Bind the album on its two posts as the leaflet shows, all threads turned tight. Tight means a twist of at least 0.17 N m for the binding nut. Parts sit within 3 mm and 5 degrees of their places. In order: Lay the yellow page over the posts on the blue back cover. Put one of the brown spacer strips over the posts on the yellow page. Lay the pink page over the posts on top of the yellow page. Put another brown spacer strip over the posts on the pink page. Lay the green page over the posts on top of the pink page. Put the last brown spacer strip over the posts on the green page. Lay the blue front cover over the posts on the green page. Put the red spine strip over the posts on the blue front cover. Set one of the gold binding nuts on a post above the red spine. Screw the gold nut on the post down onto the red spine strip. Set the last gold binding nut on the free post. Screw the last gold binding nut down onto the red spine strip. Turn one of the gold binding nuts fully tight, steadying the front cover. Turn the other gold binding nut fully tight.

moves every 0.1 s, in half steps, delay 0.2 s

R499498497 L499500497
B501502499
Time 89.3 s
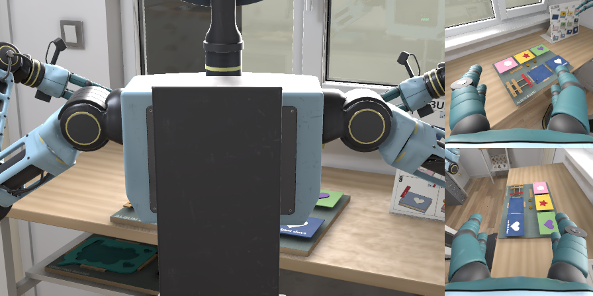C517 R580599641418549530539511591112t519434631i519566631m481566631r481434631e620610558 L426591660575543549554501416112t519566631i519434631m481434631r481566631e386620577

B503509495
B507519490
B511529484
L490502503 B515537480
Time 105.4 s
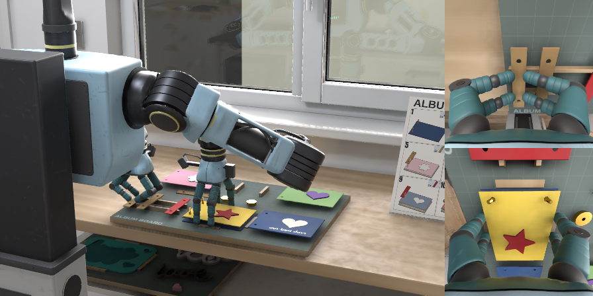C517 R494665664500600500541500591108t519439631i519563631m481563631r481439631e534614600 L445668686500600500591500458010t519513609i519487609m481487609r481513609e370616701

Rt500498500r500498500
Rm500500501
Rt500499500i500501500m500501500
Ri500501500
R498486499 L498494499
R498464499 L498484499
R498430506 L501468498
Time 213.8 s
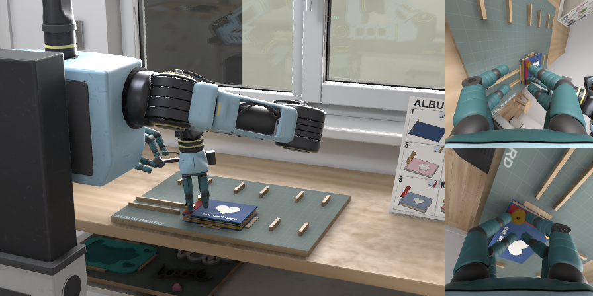C517 R484659661507600499518500598019t518482631i519517631m481511629r481489629e538601612 L456644700573562470555422471031t519523631i519476631m481476631r481524631e342615696

R486500481500642500500i500488495m500495498r500505498
R483500484500642500500t500508497i500487495m500495498r500505498
R479498487500644500500m500497499
R478498491500644500500
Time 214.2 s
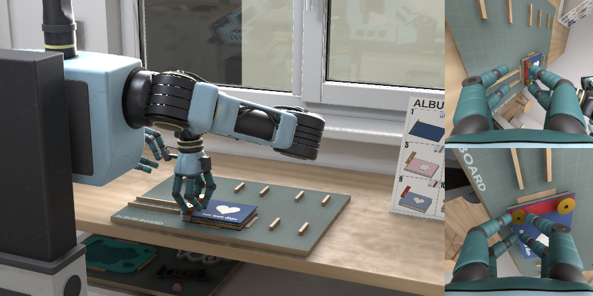C517 R482659658505600494577500564018t518482631i519517631m481507628r481492627e537604611 L456644700573562470555422471031t519523631i519476631m481476631r481524631e342615696

R477498497500642500500
R478500502500642500500
R478500506500642500500
R479498509500644500500
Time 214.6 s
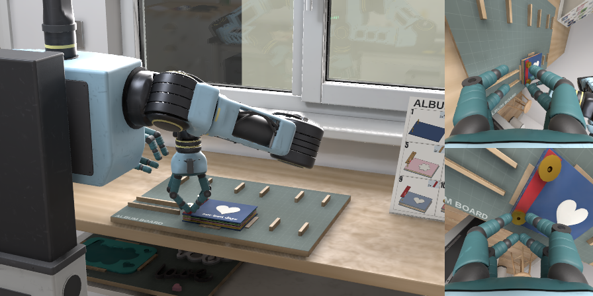C517 R479659657499600492599500489018t518483630i519517631m481507628r481493627e535608610 L456644700572562470555422471031t519523631i519476631m481476631r481524631e342615696

R482498512500644500500
R485498515502642501500
R489498517502642501500
R492498519502642501500
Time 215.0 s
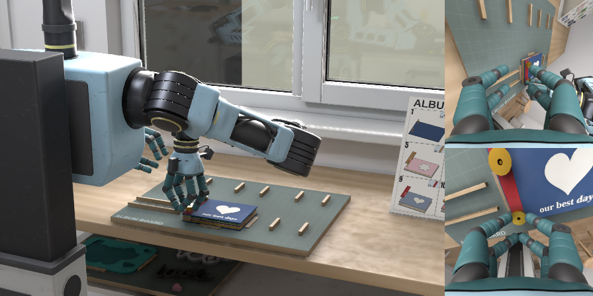C517 R476659659494600495561500421018t518483630i519517631m481507628r481493627e534612609 L456644700572562470555422471031t519523631i519476631m481476631r481524631e343615696

R496498520500642500500
R501500520500642500500
R505498519500642500500
R509498519500644500500e489518495
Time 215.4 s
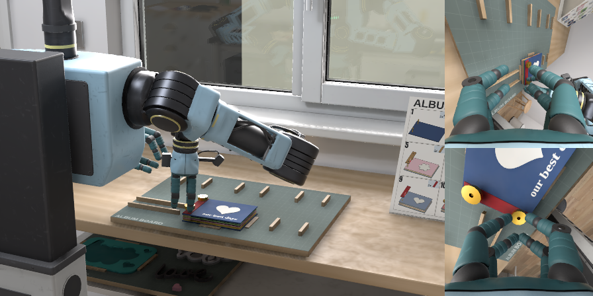C517 R475659662492600501477500403018t518483630i519517631m481507628r481493627e532615608 L456644700572562470555422471031t519523631i519476631m481476631r481524631e343615696

R513498516500644500500
R516500513500644500500
R517500507500642500500
R518500503501642498500
